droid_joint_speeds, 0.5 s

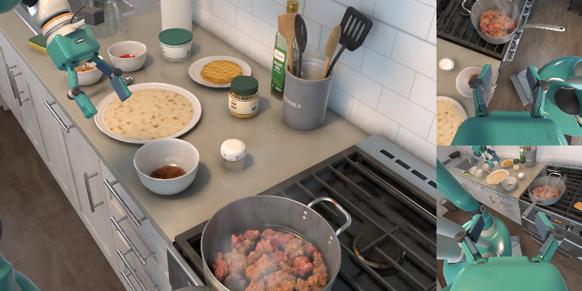R joints -8 -17 115 48 76 101, 293 -64 389, 5 92 -39, 98 -12 -16, 96. L joints 71 -25 107 37 91 80, 254 397 312, 60 -37 -71, -45 -89 8, 68. Torso joints 560. Camera 558 -259 773, -13 77 -62, 99 17 1

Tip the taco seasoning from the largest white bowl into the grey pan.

[0.00, 0.00, 0.00, 0.00, 0.00, 0.00, 0.00, -0.12, 0.11, 0.39, -0.35, -0.88, 0.02, 0.45, 0.000]
